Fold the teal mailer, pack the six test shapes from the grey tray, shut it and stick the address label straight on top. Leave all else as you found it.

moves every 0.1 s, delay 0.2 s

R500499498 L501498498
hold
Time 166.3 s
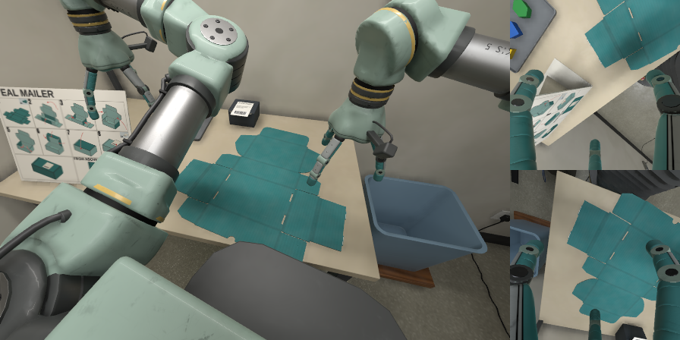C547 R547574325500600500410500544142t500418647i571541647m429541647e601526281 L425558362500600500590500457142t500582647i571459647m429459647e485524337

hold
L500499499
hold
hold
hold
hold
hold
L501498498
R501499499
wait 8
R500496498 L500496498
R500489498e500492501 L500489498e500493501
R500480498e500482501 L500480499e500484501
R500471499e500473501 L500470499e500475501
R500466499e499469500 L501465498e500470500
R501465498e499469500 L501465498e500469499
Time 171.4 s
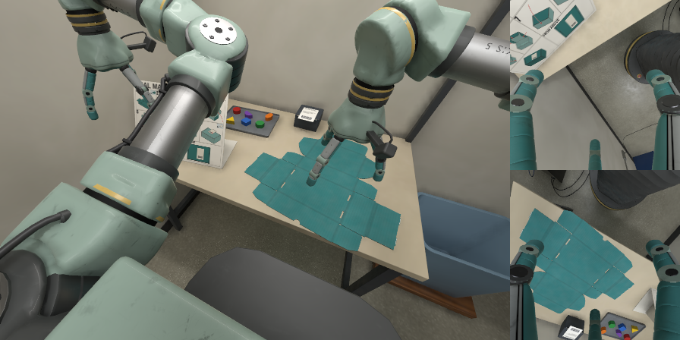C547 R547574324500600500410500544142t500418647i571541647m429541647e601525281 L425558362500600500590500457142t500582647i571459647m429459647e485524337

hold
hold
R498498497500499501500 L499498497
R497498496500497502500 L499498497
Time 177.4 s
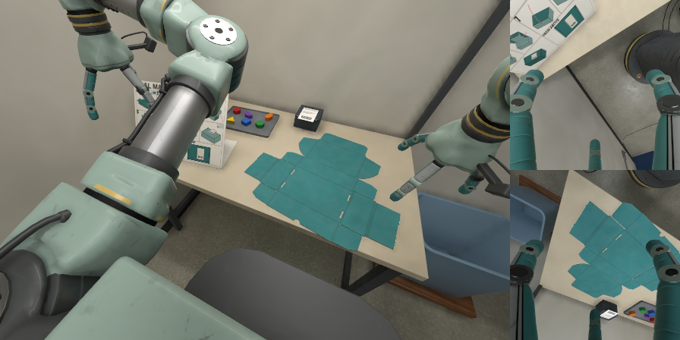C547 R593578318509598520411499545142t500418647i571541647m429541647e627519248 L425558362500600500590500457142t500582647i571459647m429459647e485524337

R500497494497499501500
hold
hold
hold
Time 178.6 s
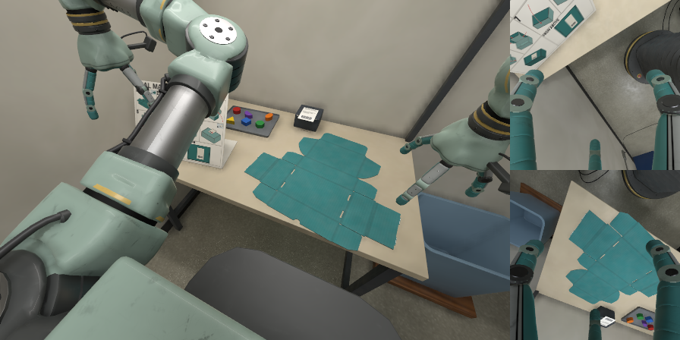C547 R593578316507599516410500544142t500418647i571541647m429541647e627519248 L425557362500600500590500457142t500582647i571459647m429459647e485524337

hold
L498499498500500501500
L497499497499501502500
L495499496498502504500
L493499495497502505500
L490498495496503507500
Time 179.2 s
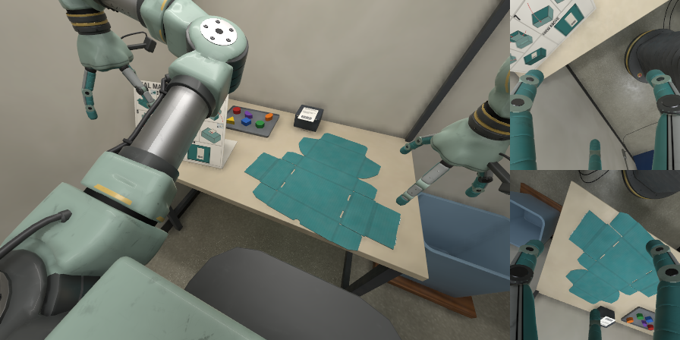C547 R593577316507599516410500544142t500418647i571541647m429541647e627519248 L424557362498600499590501456142t500582647i571459647m429459647e485525337

L488498494495504509500
L486497493493505511500e503511502
L484497492492505513500e504513502
L482495492491506514500
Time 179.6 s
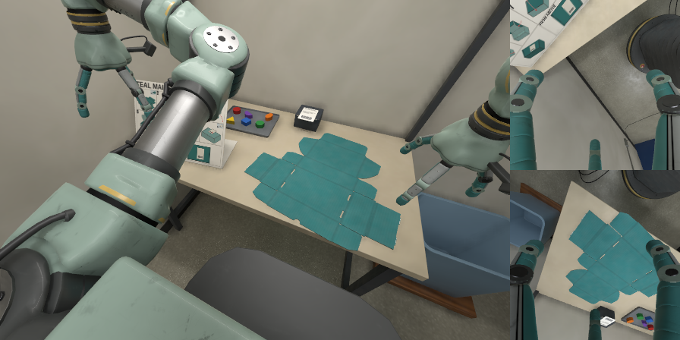C547 R593577316507599516410500544142t500418647i571541647m429541647e627519248 L420557360489599494588507452142t500582647i571459647m429459647e485528338

L481493492490507516500
L479491492489507518500e504522503
L478487492488508520500e504522503
L478484493487508521500e503524503
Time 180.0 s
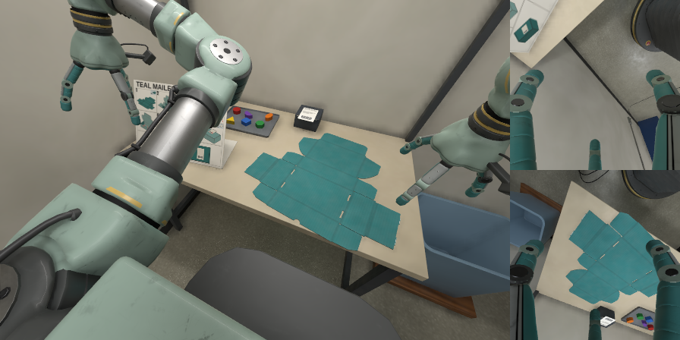C547 R593578316507599516410500544142t500418647i571541647m429541647e627519248 L414556357471595485582516445142t500582647i571459647m429459647e486533339

L478479494487509523500e503526503
L482475497490508524500e504528502
L491472500498506523500
L503471502509502518500
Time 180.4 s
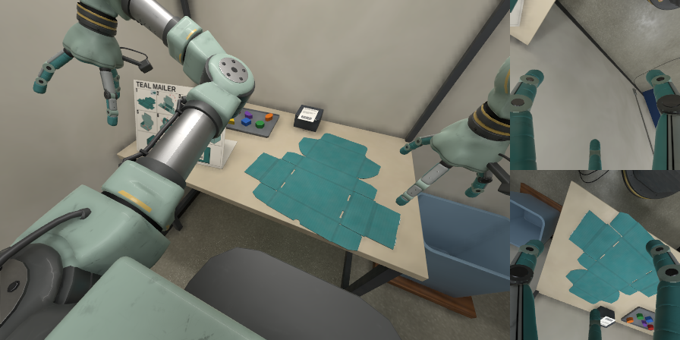C547 R593578316507599516410500544142t500418647i571541647m429541647e627519248 L406550356447582477571527435142t500582647i571459647m429459647e487541340

L514472504520500513500e512514496
L521471506528499508500e513510495
L527471508532501506500e515509494
R499498499 L530468509534503506500e516509493
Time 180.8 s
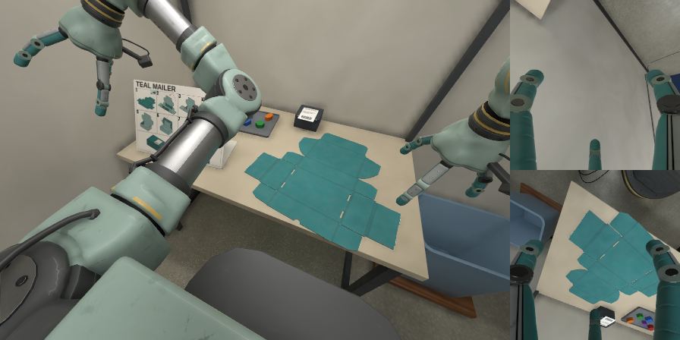C547 R593577316507599516410500544142t500418647i571541647m429541647e627519247 L408540357433574490563549440142t500582647i571459647m429459647e490545339

L535466510535505505500e515510493
L540463511537507505500e515513493
L545459510538510505500e516511492
L551455509539513505500e517511491
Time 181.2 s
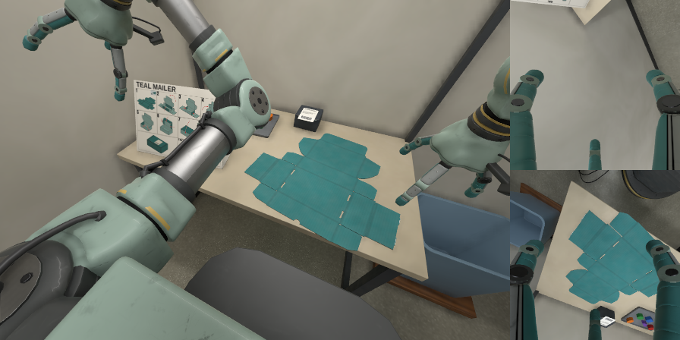C547 R593577316507599515410500544142t500418647i571541647m429541647e627519248 L419529362430568521558572461142t500582647i571459647m429459647e495548337

Re500503502 L557454506539516504500e518513490
L565452502539519504500e518514489
L573450497539523504500e517513489
L580451491539526505500
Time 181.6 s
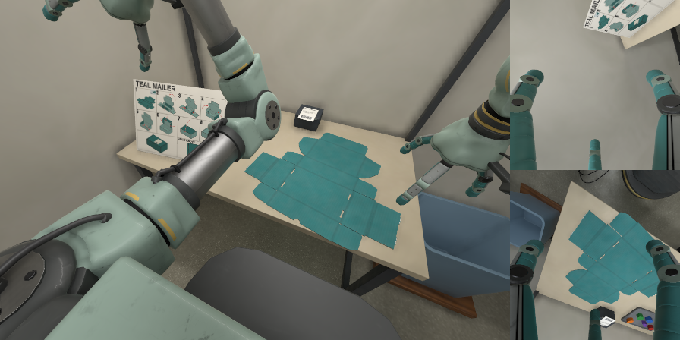C547 R593577316507599516410500544142t500418647i571541647m429541647e627519248 L437514366434547558550586488142t500582647i571459647m429459647e501551333

L588452483538530505500
L595455474537534506500
L603459464535538508500
L613463457532543514500
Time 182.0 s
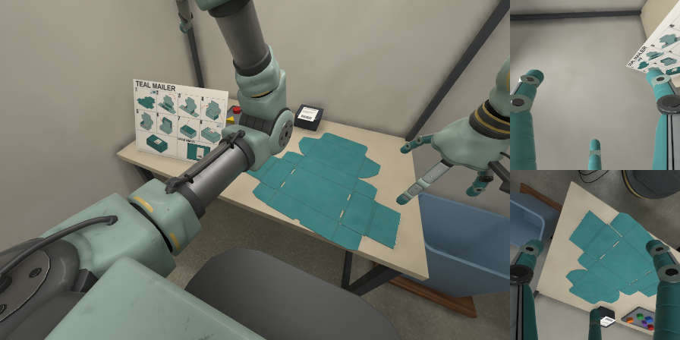C547 R593577316507599516410500544142t500418647i571541647m429541647e627519248 L466497362456511589546588512142t500582647i571459647m429459647e508555329

L619469455526545523500e505511494
L621478455521544534500e497506501
L610491461517533543500e487503509
L574502483514509545500e470504522
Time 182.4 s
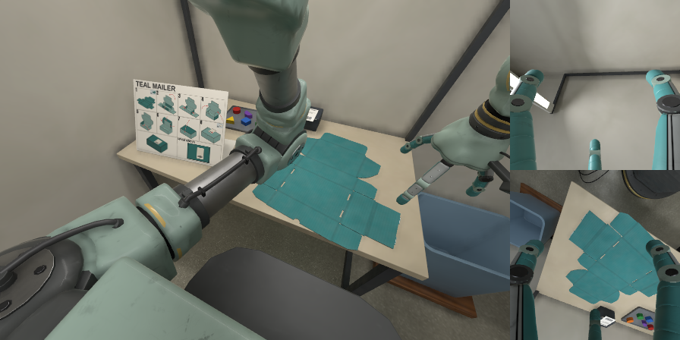C547 R593577316507599516410500544142t500418647i571541647m429541647e626519248 L505486348504476597535591521142t500582647i571459647m429459647e512559325

L528505511514482540500e450503534
L489504532516461534500e434502541
L467501540519450530500e425502541
L460500537521446530500e424501535
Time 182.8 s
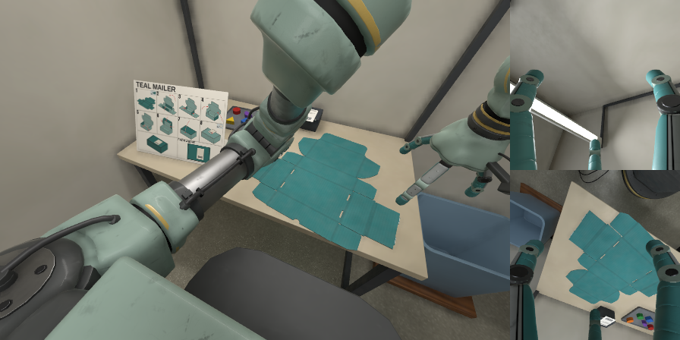C547 R593578316507599516410500544142t500418647i571541647m429541647e626519248 L523486347513466593489593536142t500582647i571459647m429459647e500560333

L461502531523446532500e422502529
L465504526524447534500e418501524
L468509523524448536500e417500518
L471515523524449538500e415498512
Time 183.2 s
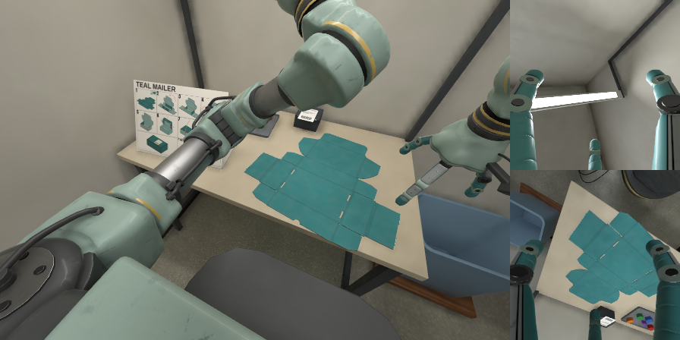C547 R593578316507599516410500544142t500418647i571541647m429541647e627519248 L510486358476441577437570534142t500582647i571459647m429459647e476561343

L474523524524449540500e416499505
L483523520523449545500e420495500
L502510507521451546500e439492497
L524491490517455543500e465488498
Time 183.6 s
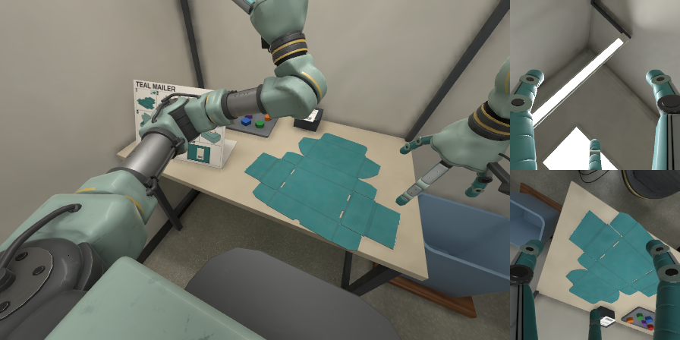C547 R593578316507598516410500544142t500418647i571541647m429541647e627520248 L502492365474412540404528499142t500582647i571459647m429459647e449561346

L542476477515460538500e488484500
L551470471515463534500e499482501
L554473470517465533500e503481502
L554476471519466531500e503479502
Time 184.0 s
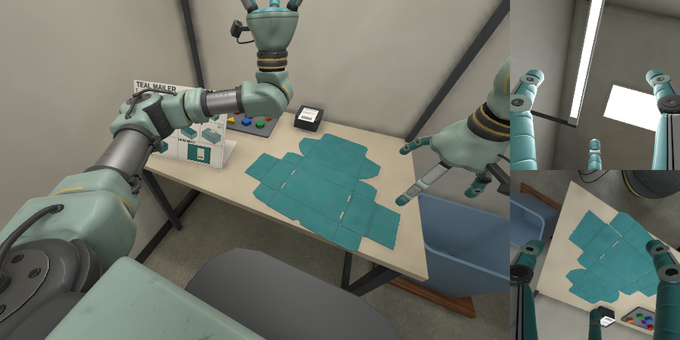C547 R593578316507599516410500544142t500418647i571541647m429541647e627520248 L513488360505401516412488454142t500582647i571459647m429459647e441556346

L552483473520467530500e504483501
L551486474522468529500e505482501
L549491475523469528500e503482500
L548497476525470528500e503482500
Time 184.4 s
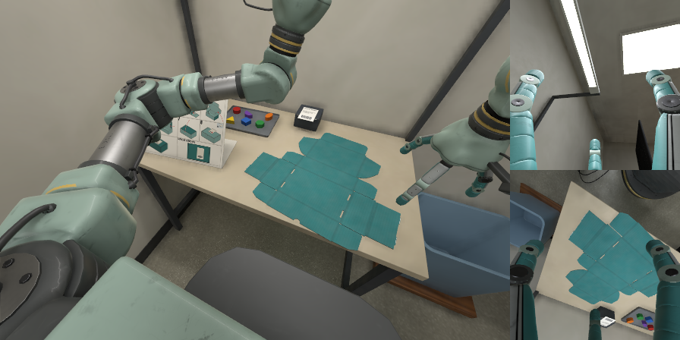C547 R593578316507599516410500544142t500418647i571541647m429541647e627519248 L531481351534406502443477421142t500582647i571459647m429459647e442550346

L546502477526472527500e501481499
L543505479528474526500e502481499
L539508480529476525500e503483499
L535512482530478525500e503484499
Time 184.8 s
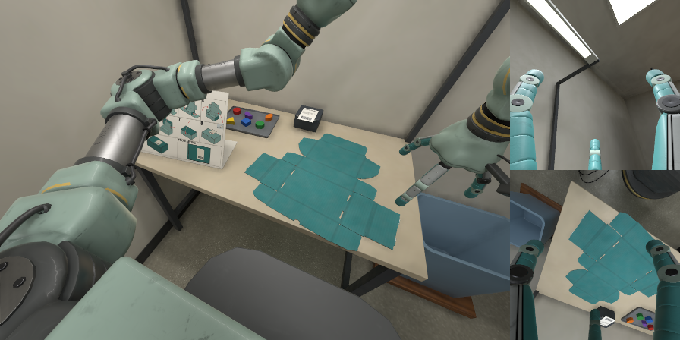C547 R593578316507599516410500544142t500418647i571541647m429541647e627519248 L547482344562422492477491403142t500582647i571459647m429459647e442544346

L532515484530479524500e502482498
L528518485531481524500e502483498
L525520487531483523500e502484498
L521520488532485522500e501484498
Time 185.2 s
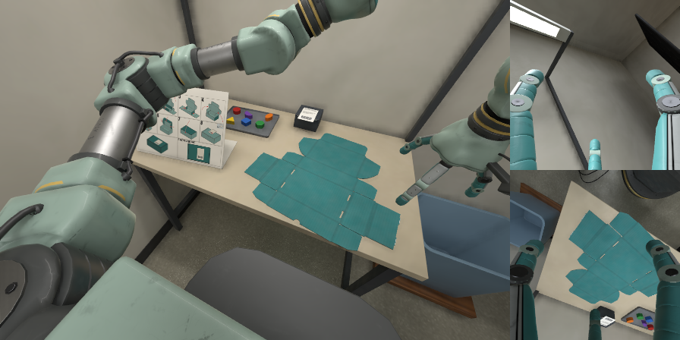C547 R593577316507599516410500544142t500418647i571541647m429541647e627519248 L559488339583445488500522403142t500582647i571459647m429459647e443538346

L517521489532487521500e502485498
L513523490531489521500e502487498
L510523491531490521500
L506523492530492520500
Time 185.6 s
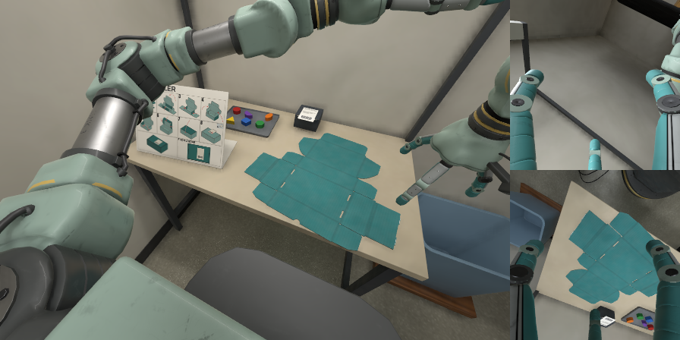C547 R593578316507599516410500544142t500418647i571541647m429541647e627519248 L566496336595471486505556418142t500582647i571459647m429459647e443533345

L504523493530494519500
L501523495529495519500
L499521497528496518500
L496520498527497518500e502491498
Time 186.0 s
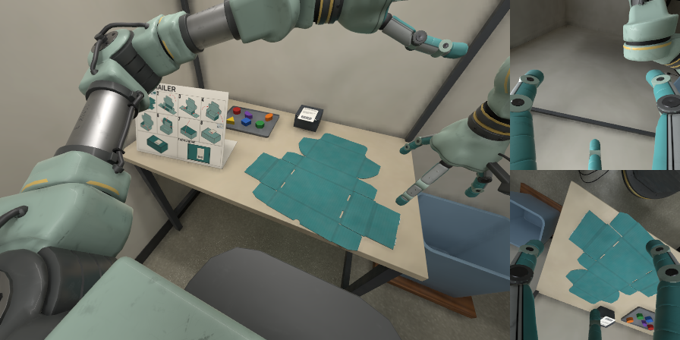C547 R593578316507599516410500544142t500418647i571541647m429541647e627519248 L568505335599496489497581442142t500582647i571459647m429459647e443529344

L494519499526498517500
L492518500525499516500
L491516501523500515500e502492498
L491514501522501515500e503493498
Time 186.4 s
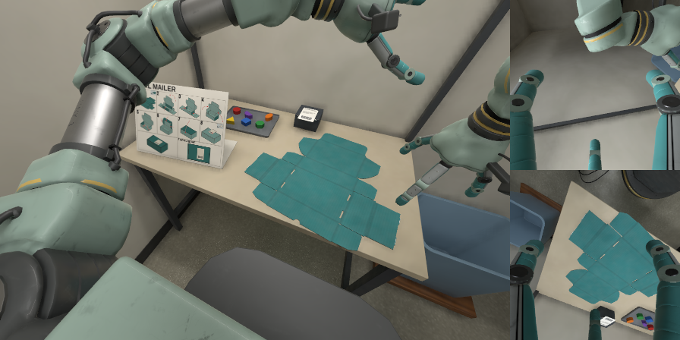C547 R593578316507599516410500544142t500418647i571541647m429541647e627519248 L567512335598518494481593468142t500582647i571459647m429459647e443525343

L490513502521501514500e503493498
L490512502520501514500e503494498
L489510502518501513500
L489509502516502512500
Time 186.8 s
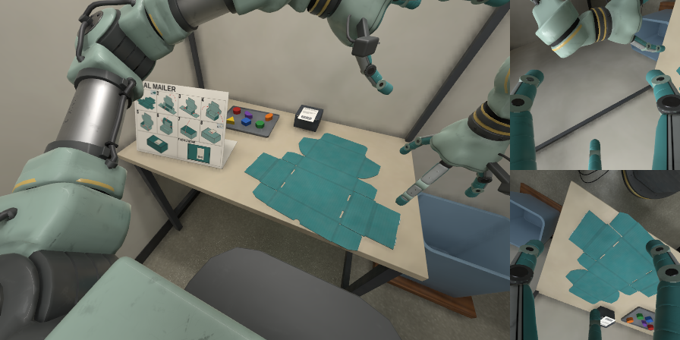C547 R593578316507599516410500544142t500418647i571541647m429541647e627519248 L564517336594534499466594491142t500582647i571459647m429459647e443522342

L489507502515502511500
L490507502514502510500e502498500
L491505502513502509500e503498500
L492505502511502508500
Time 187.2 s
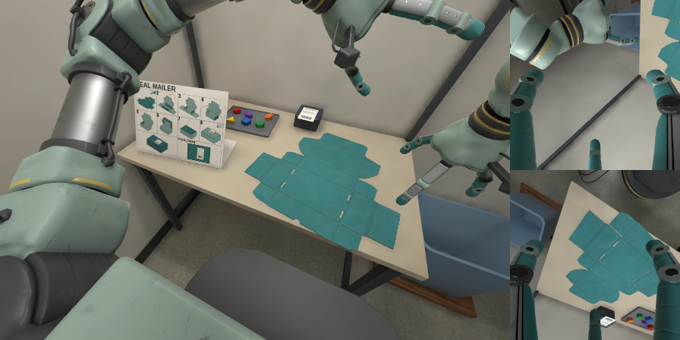C547 R593577316507599516410500544142t500418647i571541647m429541647e627519248 L560521338589545505455589509142t500582647i571459647m429459647e442519341

L492504502509502507500
L493503501508502506500
L493502501507501505500
L495501500505501504500
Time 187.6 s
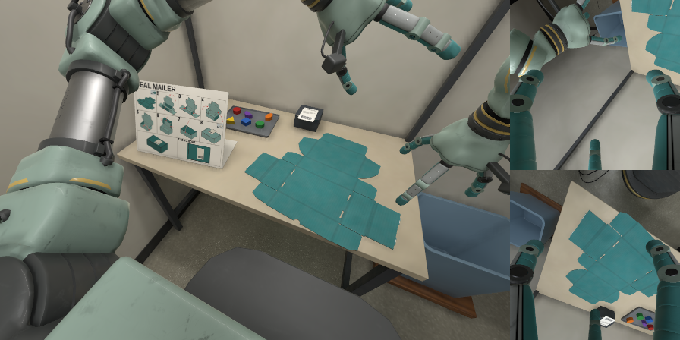C547 R593578316507599516410500544142t500418647i571541647m429541647e627519248 L558523339585551508448583520142t500582647i571459647m429459647e442518341

L496500500504501503500
hold
hold
L499499499
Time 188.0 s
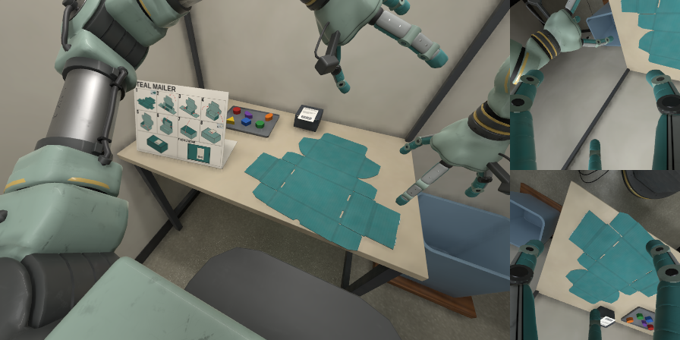C547 R593578316507599516410500544142t500418647i571541647m429541647e627519248 L556523339584554510445580525142t500582647i571459647m429459647e442517340

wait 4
L498498498
hold
L498497498
hold
hold
hold
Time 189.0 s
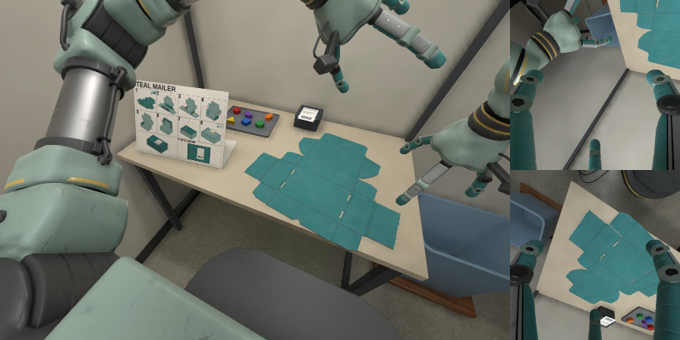C547 R593578316507599516410500544142t500418647i571541647m429541647e627519248 L556523339583554510445580525142t500582647i571459647m429459647e442517340

R501506509502505500500t500503500i497498500m503498500 L496517511500498504500t500497500i497502500m503502500
R502514519505510500500t500512500i490494500m510494500 L493535523500497507500t500488500i490506500m510506500
R503521528507514501500t500512500i490494500m510494500 L490552534500495510500t500488500i490506500m510506500
R503524531508515501500t500510499i491495499m509495499 L489556539499495510500t500490500i491505500m509505500
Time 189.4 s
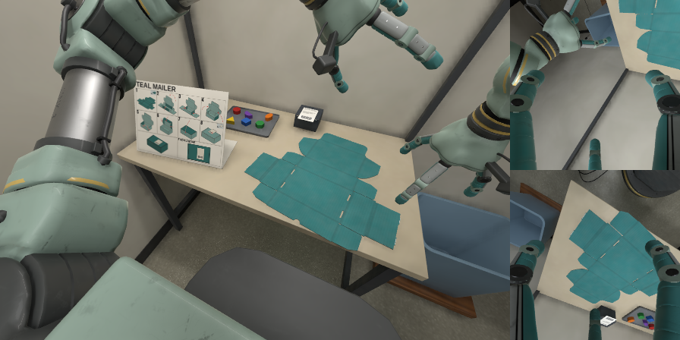C547 R593579319508598517412499547137t500423647i566538647m434538647e627521250 L555527342582557511442578524138t500577647i567462647m433462647e442519341

R503524532508515502500t500506500i491495500m509495500 L488557539499494511500t500494500i491505500m509505500
R503523531508515502500t500505500i490495500m510494500 L488556538499494511500t500495500i490505500m510505500
R503523530508515502500t500505500i490494500m510494500 L489556537500494511500t500495500i490505500m510505500
R503523530508515502500t500506500i490494500m510494500 L489556537500494511500t500494500i491506500m509506500
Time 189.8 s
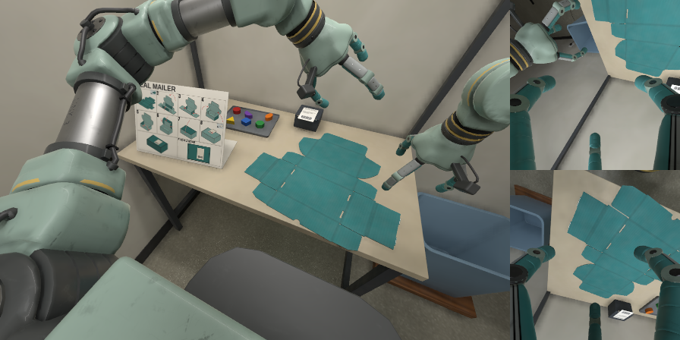C547 R595587329510597524421493561111t500434647i554531647m446531647e625526255 L552546355573566515432571520111t500566647i554469647m446469647e441527343

R503523530508515502500t500508500i490494500m510494500 L489556538500494511500t500493500i491506500m509506500
R504523531509515503500t500508500i490494500m510494500 L489557538500494511500t500492500i490506500m510506500
R504524530509515503500t500509500i496498500m504498500 L489557538501494510500t500492500i491505500m509505500
R505525529509515503500t500509500i496498500m504498500 L490557537501494510500t500491500i496502500m504502500
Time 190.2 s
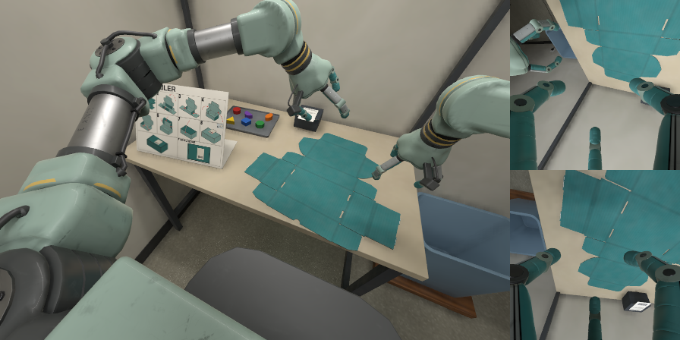C547 R596595340512595530433485573086t500443647i542524647m458524647e623532261 L548565368564575519423562515088t500557647i543475647m457475647e442534345

R506526526509515504500t500509500i497498500 L490556537501494510500t500492500i497502500m503502500
R508528524509514504500t500500499i498499500 L490556537501493510500t500491500
R511530521509514504500t500506499i490494498m511494498 L489556538501493510500t500496499i491505498m509505498
R512532518509514504500t500504500i499499500m501499500 L490557537502493510500t500497500i499500500m501500500
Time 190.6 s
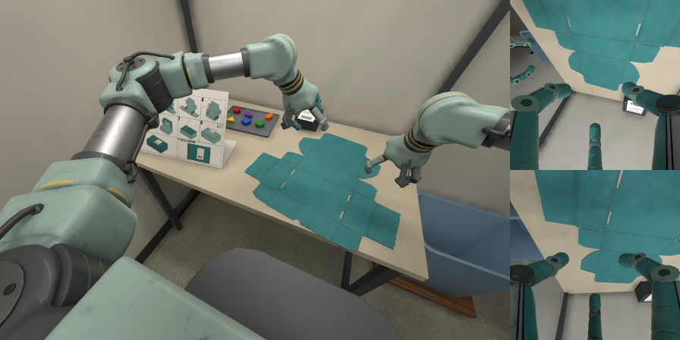C547 R598604349514592537447476581074t500453647i538522647m462522647e622539265 L545584381553581524416553510074t500547647i538478647m462478647e446542346

R514533513509514505500t500506500i494497499m506497499 L490557536502493510500t500498500
R516534510509514505500t500501501i504502501m496502501 L491558536502493510500
R518536506507511504500 L491559534i502499500m498499500
R520538504505507502500 L492559533501497504500
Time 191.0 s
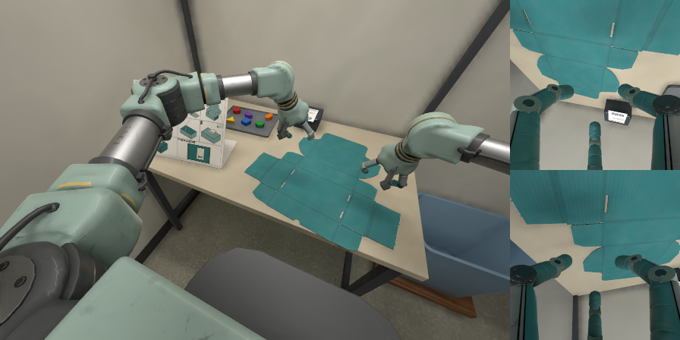C547 R603615355516589543462465586064t500457646i533519646m467519646e622548266 L542604393542586529410543504069t500543647i536479647m464479647e452551347

R519537503m498501500 L492558532
R518533502 L493555529
R514526501 L494546524
R511520500 L495535518
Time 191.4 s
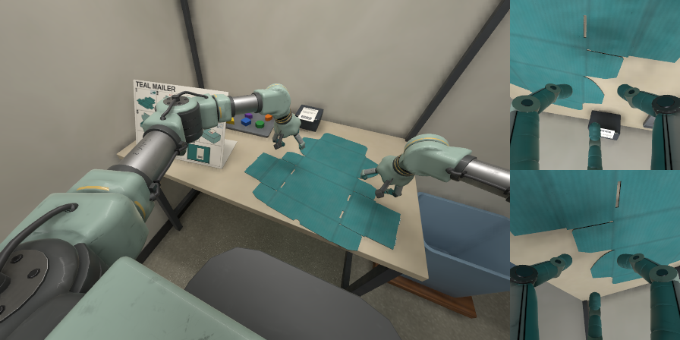C547 R609627356517587545468461586070t500457647i537521647m463521647e622557265 L539623404538588530408539502070t500543647i537478647m463478647e459563346

R506511500 L497520510
hold
hold
hold
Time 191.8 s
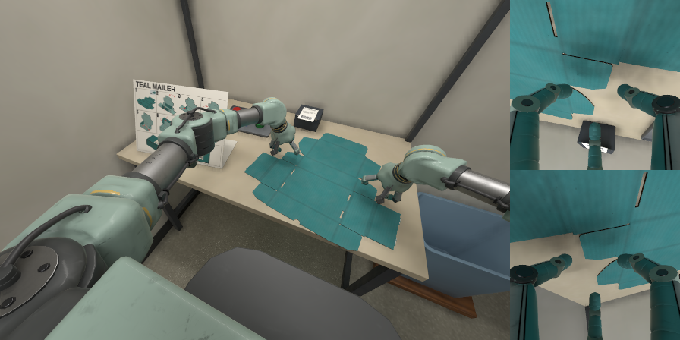C547 R612633357517587546468461586070t500456647i537521647m463521647e622561264 L538633409538587530408539502070t500543647i537478647m463478647e464569344

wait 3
L500498498
hold
hold
R499500499 L500499498
R499502499 L499501498
R499505499 L499504497
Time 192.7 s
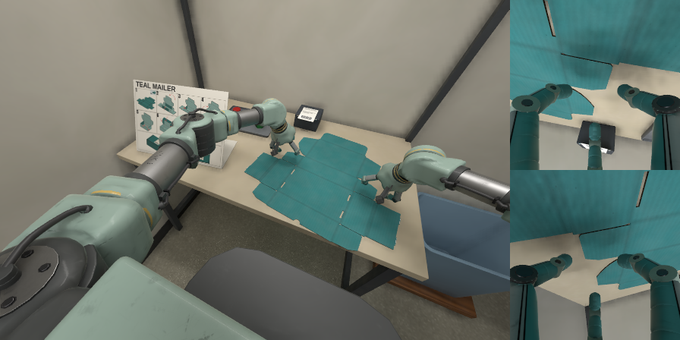C547 R612633357517587546468461586070t500456647i537521647m463521647e622561264 L539633410538587531408539502070t500543647i537478647m463478647e464569344

R499506499 L499505497
R498506499 L499506498
R498506499 L499505498
R498506499 L499506498
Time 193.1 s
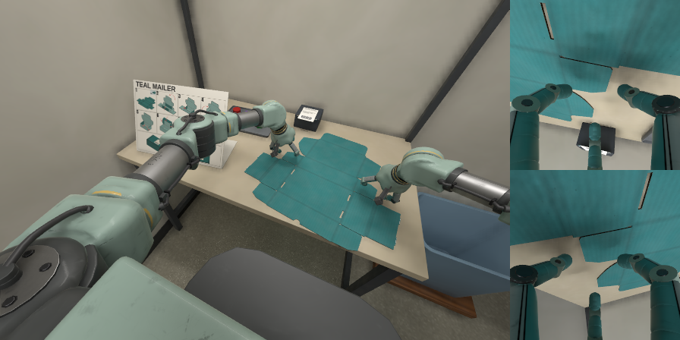C547 R612635357517587546468461586070t500456647i537521647m463521647e621562265 L538635409538587531408539502070t500543647i537478647m463478647e464570344

R499506499 L499505498
R499505499 L499506498
R500505499 L499505498
R500505498 L500505497
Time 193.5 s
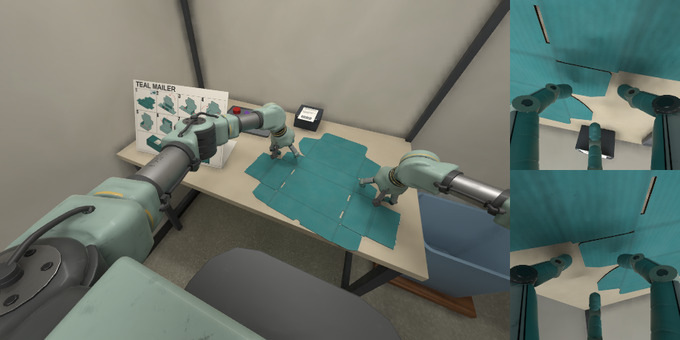C547 R612638357517587546468461586070t500456647i537521647m463521647e621564265 L538637409538587531408539502070t500543647i537478647m463478647e465571344

R499506498 L500505497
R499498499 L499498498t500501500
Rt500499500
Rt500498500
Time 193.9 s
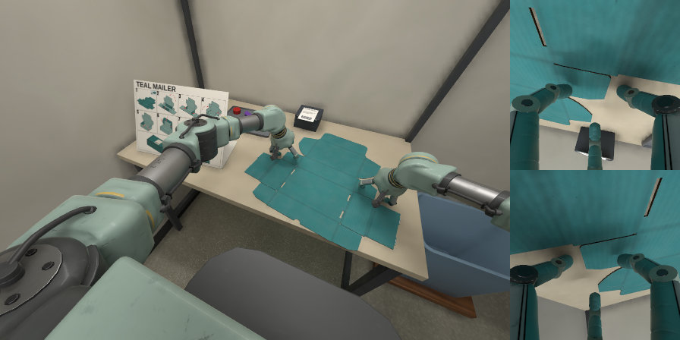C547 R612638357517587546468461586069t500458647i537521647m463521647e621565266 L539638410538587531408539502069t500541646i537478647m463478647e466572344

Lt500502500
hold
Lt500503500
R499498498 B495500500
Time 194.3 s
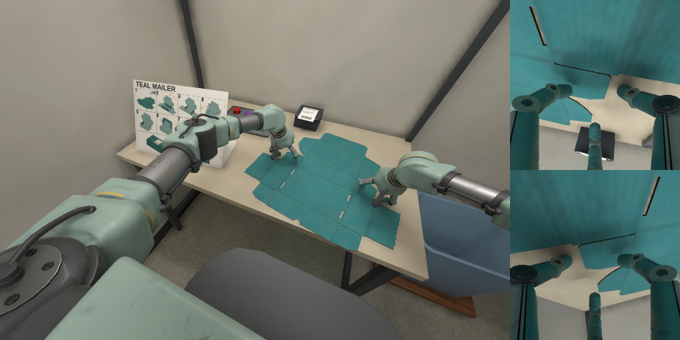C547 R612638357517587546468461586070t500457647i537521647m463521647e620564265 L538638409538587531408539502070t500543646i537478647m463478647e465572343

B483500500
L499498496 B468500500
Lt500503501 B458500500
L497497492500500500500 B459500500
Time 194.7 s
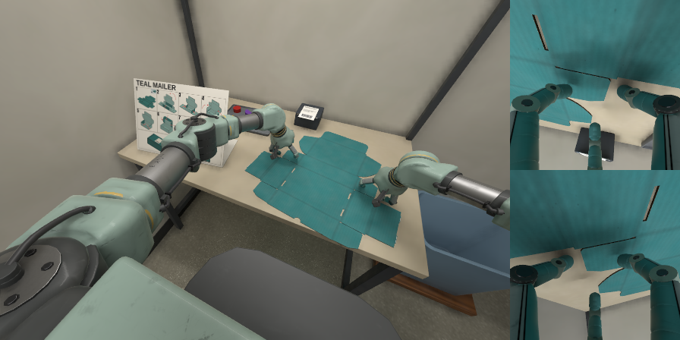C547 R611638356517588545468461586068t500460646i537521647m463521647e620564262 L538638408538588530408539502069t500541646i537478647m463478647e463571341

L498498496 B470500500
L501501501t500500501
Lt500499500
hold
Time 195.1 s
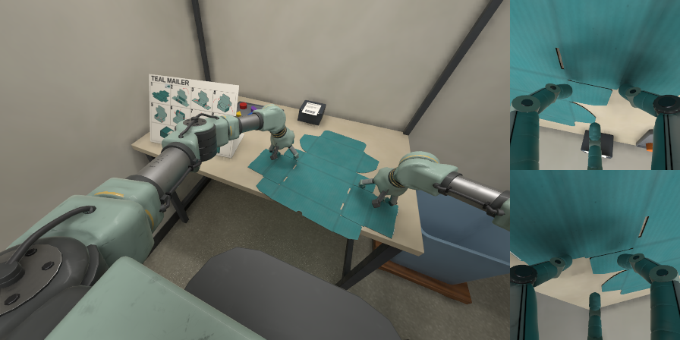C546 R613637359517587546468460586070t500457647i537521647m463521647e622565269 L539637411538587531408539503071t500545647i537478647m463478647e468573347

hold
hold
hold
Rt500497501
